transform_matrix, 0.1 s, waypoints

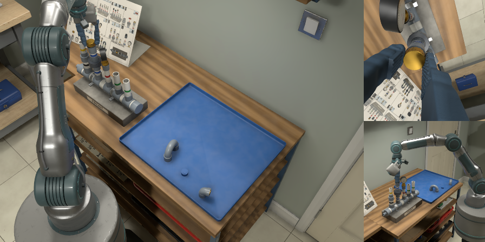R 489 415 300, 0 0 -100, -74 67 0, 32. Base. Camera -138 -607 1209, 48 40 -78, 65 -76 1
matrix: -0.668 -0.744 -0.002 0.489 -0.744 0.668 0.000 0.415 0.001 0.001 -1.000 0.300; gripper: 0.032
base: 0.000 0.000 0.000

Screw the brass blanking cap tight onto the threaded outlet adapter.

matrix: -0.726 -0.688 0.000 0.489 -0.688 0.726 0.001 0.415 0.000 0.001 -1.000 0.294; gripper: 0.022
base: 0.000 0.001 0.000
